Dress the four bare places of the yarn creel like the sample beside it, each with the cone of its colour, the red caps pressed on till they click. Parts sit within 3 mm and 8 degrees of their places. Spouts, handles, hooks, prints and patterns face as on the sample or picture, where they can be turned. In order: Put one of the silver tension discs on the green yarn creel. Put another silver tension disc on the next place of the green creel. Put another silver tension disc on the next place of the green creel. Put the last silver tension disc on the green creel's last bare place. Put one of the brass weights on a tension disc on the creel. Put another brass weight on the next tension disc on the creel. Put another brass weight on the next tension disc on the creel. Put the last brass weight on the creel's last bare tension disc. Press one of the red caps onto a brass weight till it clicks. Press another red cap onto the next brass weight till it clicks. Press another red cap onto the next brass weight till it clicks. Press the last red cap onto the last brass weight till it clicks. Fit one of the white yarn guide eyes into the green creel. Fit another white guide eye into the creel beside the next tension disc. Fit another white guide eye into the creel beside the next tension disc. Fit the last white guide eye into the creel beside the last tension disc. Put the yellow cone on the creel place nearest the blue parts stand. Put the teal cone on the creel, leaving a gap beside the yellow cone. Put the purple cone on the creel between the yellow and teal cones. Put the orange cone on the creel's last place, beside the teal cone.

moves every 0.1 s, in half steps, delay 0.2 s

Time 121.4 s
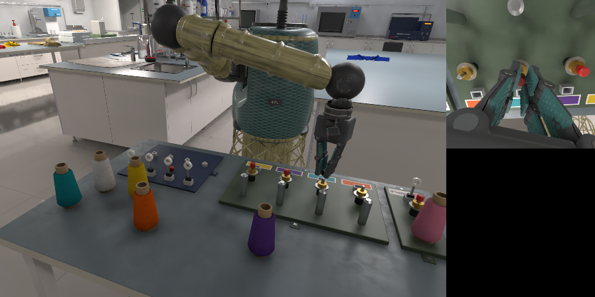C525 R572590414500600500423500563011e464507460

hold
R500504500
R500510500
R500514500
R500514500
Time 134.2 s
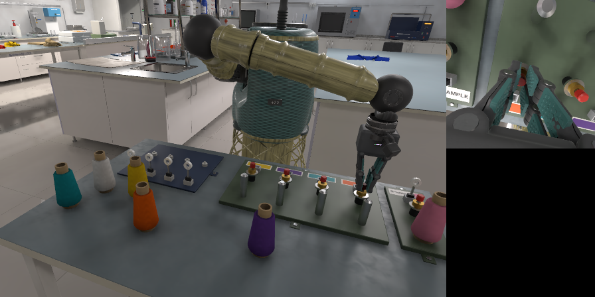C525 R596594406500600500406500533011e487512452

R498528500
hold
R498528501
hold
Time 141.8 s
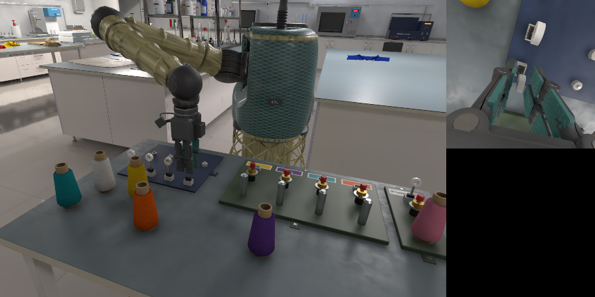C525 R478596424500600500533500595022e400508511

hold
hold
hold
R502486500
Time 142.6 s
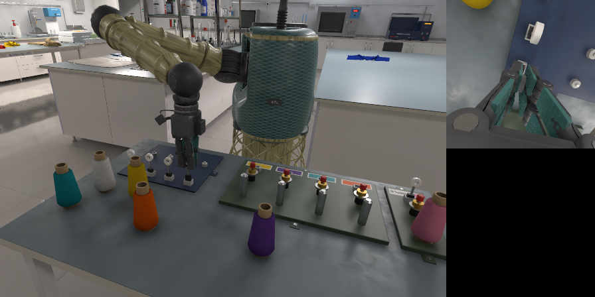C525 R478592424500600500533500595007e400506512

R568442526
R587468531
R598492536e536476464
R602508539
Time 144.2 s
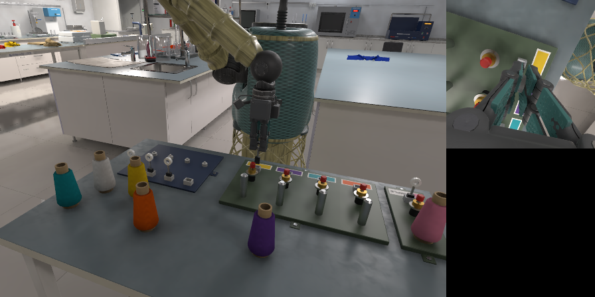C525 R530588445500600500533500595007e442467498

R498506500
R498510501
R500512502e507496496
R502514500e512494495
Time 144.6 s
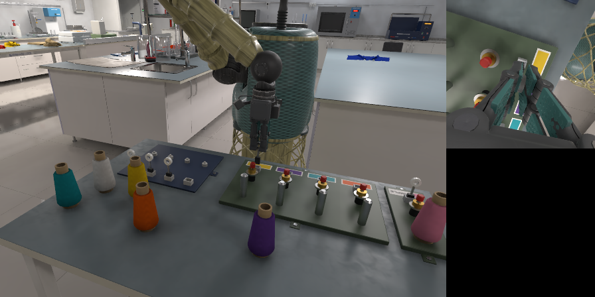C525 R530588444500600500533500595007e443467498

R502516500e514496495
R500518500e512496495
R500518500e512496495
R500520500e514496493
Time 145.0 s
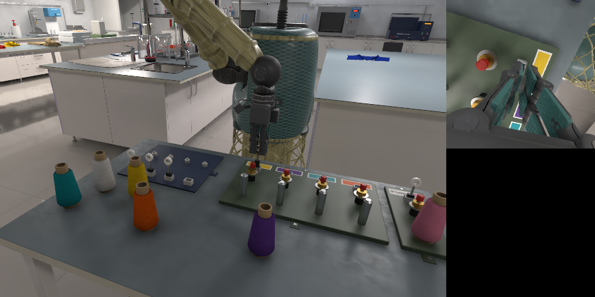C525 R530591445500600500533500595008e445466497

R500522500e514498493
R500520500e512498493
R500516500e516494494
R500518500500500500500e522490495
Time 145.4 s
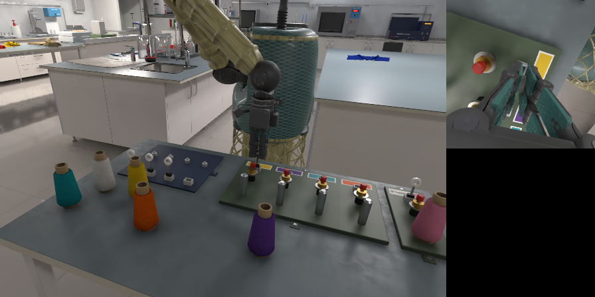C525 R530594445500600500533500595008e447465496

Re518494494
hold
R500520500
hold
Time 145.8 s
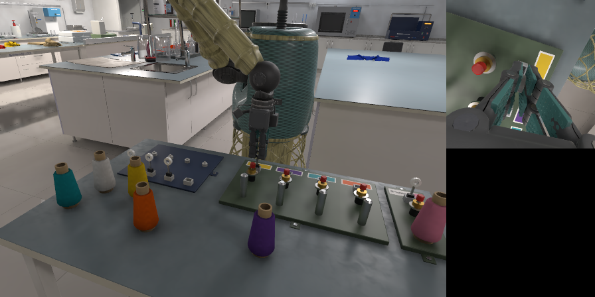C525 R530594445500600500533501594007e450463496

R500518500
R502510500e511496499
R502502500500500500514e515488504
R502500500e514490503
Re506494501
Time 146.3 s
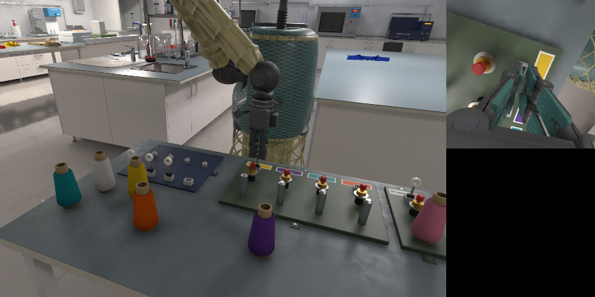C525 R530594445500600500533500594007e451462497

R500498500
hold
hold
hold
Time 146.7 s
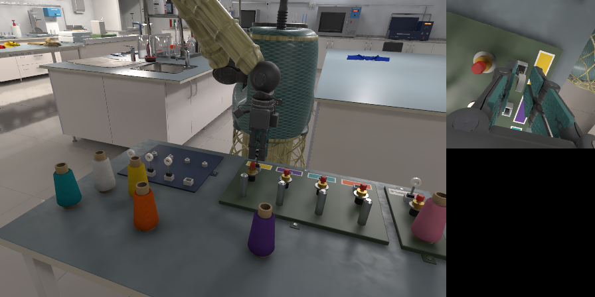C525 R530594445500600500533500594022e452461497

R500488500e506490508
R500474500e513476520
R500454500e514466533
R494442500e496470538
R470448494e470486538
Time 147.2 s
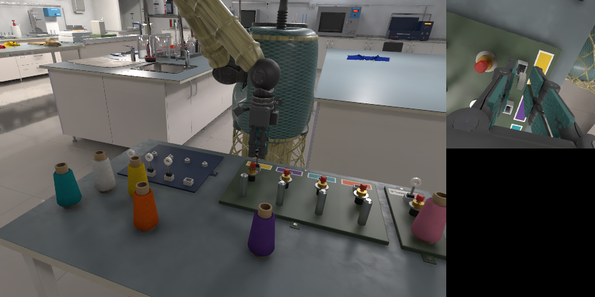C525 R530592445500600500533500594022e453458499

R443462487e451502537
R420478482
R408488480
R402492481
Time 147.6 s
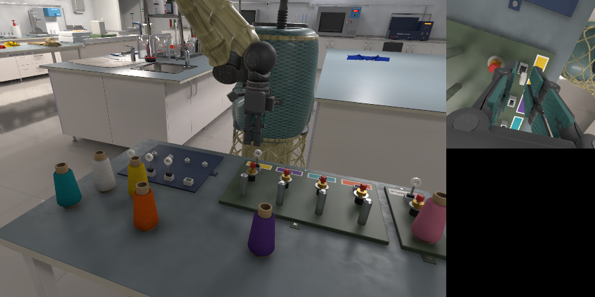C525 R524581443500600499533501594022e448455508

R400492478
R402492479
R402492479
R400490478e446528534
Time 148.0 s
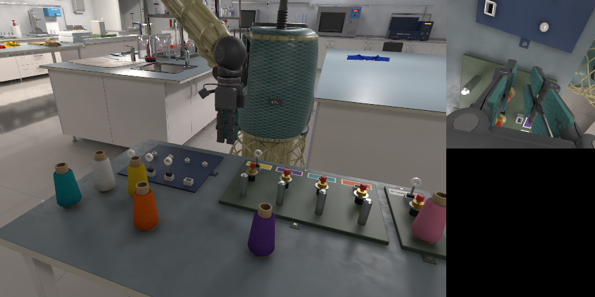C525 R503579439501600499533500594022e433459516

R400492478e446530532
R400496478e454530527
R406504480e459530523
R424522482501500502500
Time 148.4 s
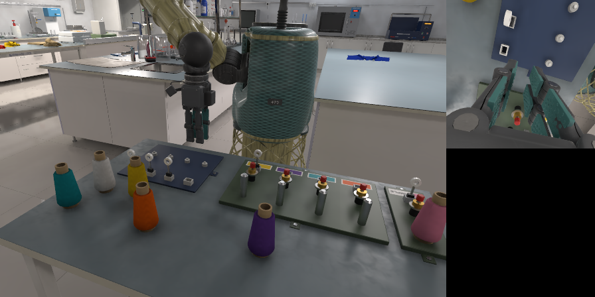C525 R481577434501600500533500594022e421465524

R444538486
R469540492
R488528497
R500514500
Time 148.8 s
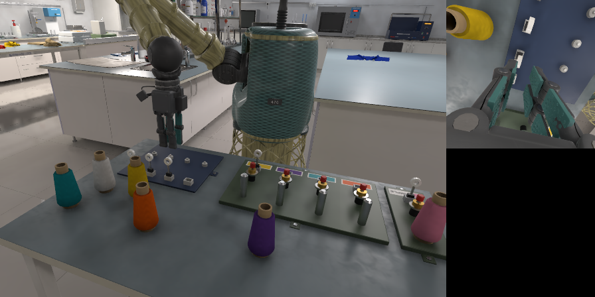C525 R464581430500600500533499594022e413472526

hold
R502500500
hold
hold
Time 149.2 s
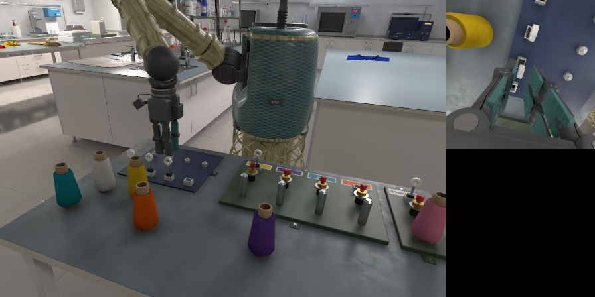C525 R463585430500600500533500594022e413473525

hold
R502512500
R500524500
R500534500
R500538500
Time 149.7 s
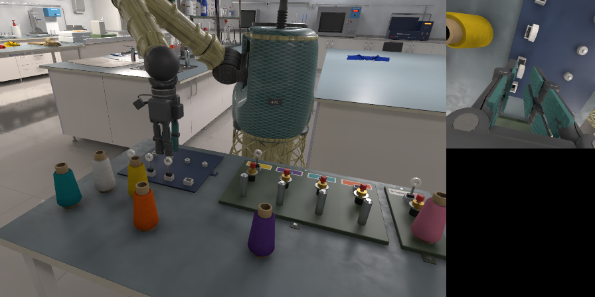C525 R463586430500600500533500594022e413473525

R502534500
R502524500
R502512500
R500506500
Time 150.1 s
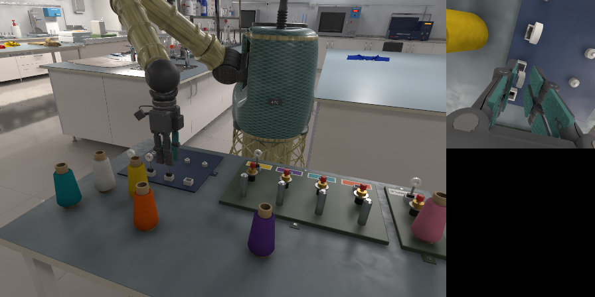C525 R463594430500600500533500594022e413476521

hold
hold
R502500500500500500478
hold
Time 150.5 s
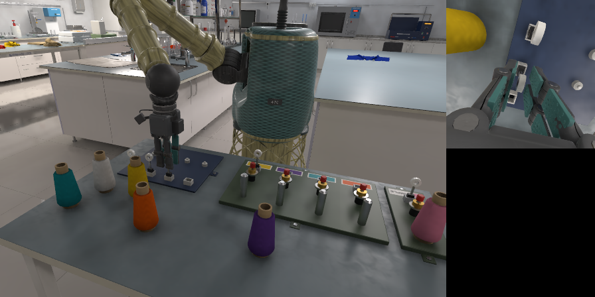C525 R463596430500600500533500594022e413476521

hold
hold
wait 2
R502484500
R502466500
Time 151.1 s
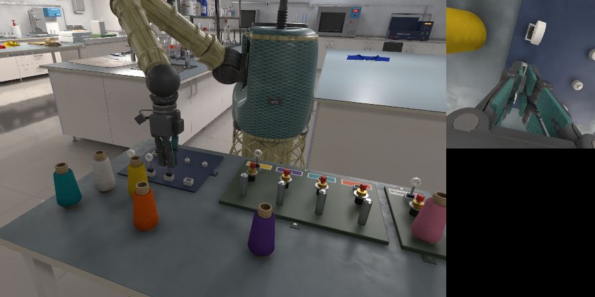C525 R463596430500600500533500594007e413476521

R510440502
R524424502
R555428504
R583444505
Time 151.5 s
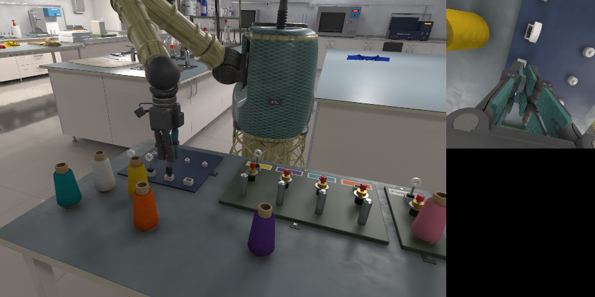C525 R463589430500600500533500595007e413474524

R602466506e548468475
R610484508
R612494508
R612496508
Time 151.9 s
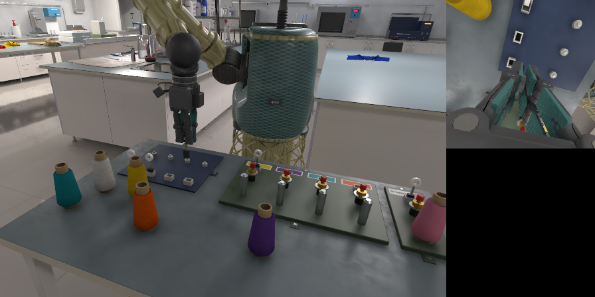C525 R479577431499600500533500595007e421466522

R614496507
R614496507
R612498506
R612498508e566484461
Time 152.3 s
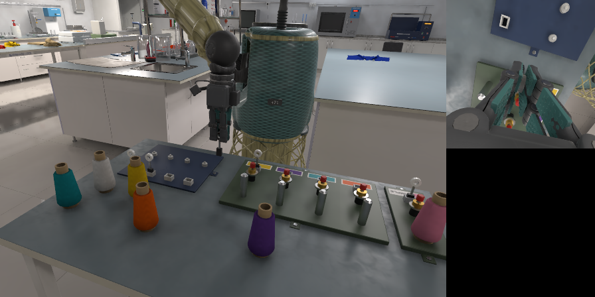C525 R503575433499600500533500594007e436459514

R612496508
R612498506499500498500
R612506506
R606518507
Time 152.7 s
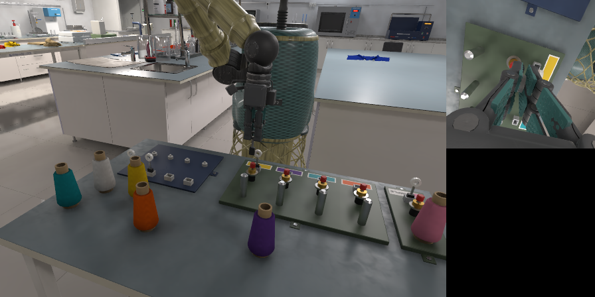C525 R527575435499600500533500594007e452455505

R588540504
R563556504
R534554503
R513540499e527506482
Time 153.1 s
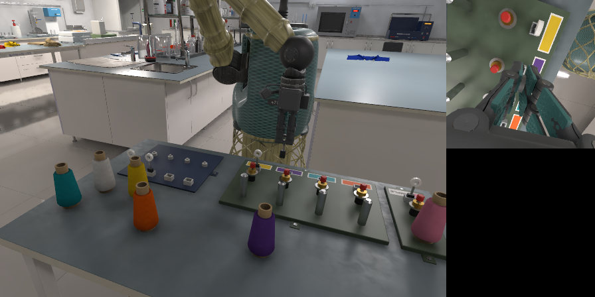C525 R549579436499600500533500594007e470453496

R502520500e518498494
R500506500
hold
hold
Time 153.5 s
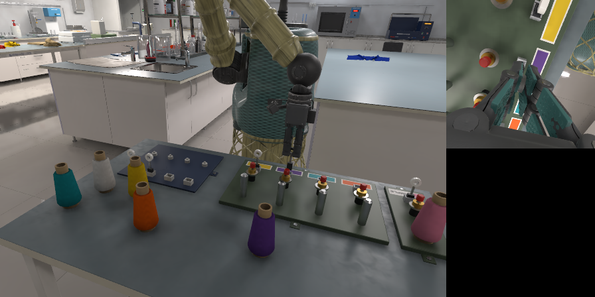C525 R554588437500600500533500594007e477455492

hold
hold
R498500501
hold
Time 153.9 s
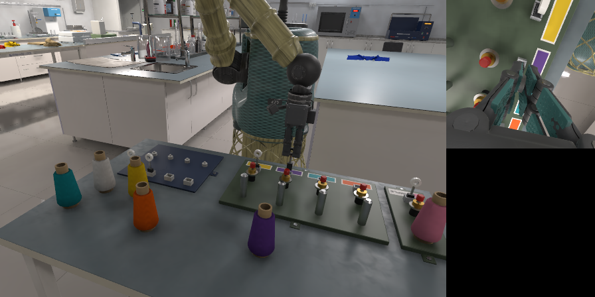C525 R554588436500600500533500594007e477455492

hold
hold
R500504500
R500508500
R500514500
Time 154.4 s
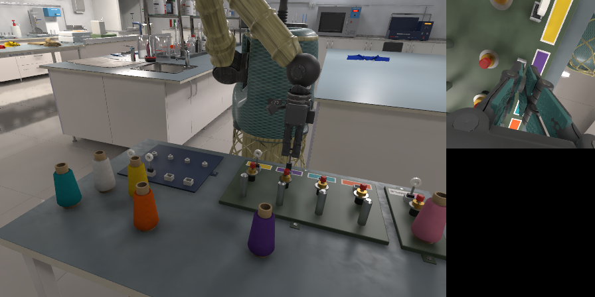C525 R553588437500600500533500594007e477455492

R500516500
R500516500
R500514500
R500518502e516500496
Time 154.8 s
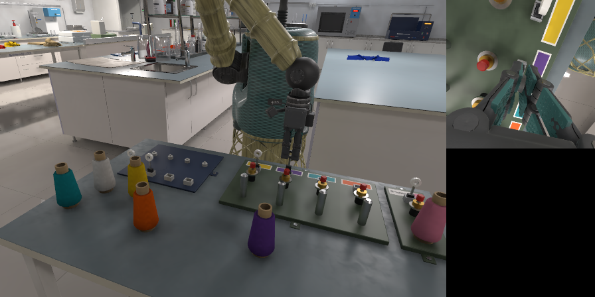C525 R553591436500600500533500594007e478456490

R500522500e526496496
R500522500e532496498
R500520500e530496497
R500518502e519500497
